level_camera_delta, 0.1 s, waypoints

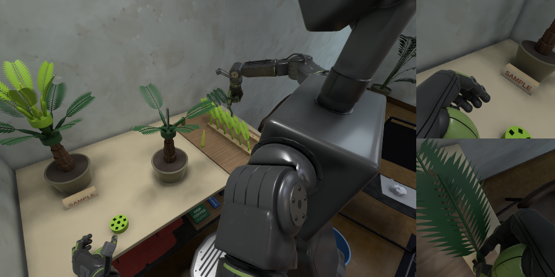R 178 615 1000, -15 92 -36, 39 39 83, 0, tips 15 36 124, 16 58 125, 7 44 63, -10 42 56, -22 41 51. L -267 658 253, -4 58 81, 100 0 5, 58, tips 15 -11 124, 21 -83 126, 4 -83 125, -13 -84 122, -28 -85 109. Base. Camera 745, 6 66 75, 100 -9 0

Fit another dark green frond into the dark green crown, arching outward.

R493474492499501499501t501510497i502490497m500500500r500500500l500500500 L500500500501500500501t500500500i500500500m499499500r500500500l500499500 B500500500
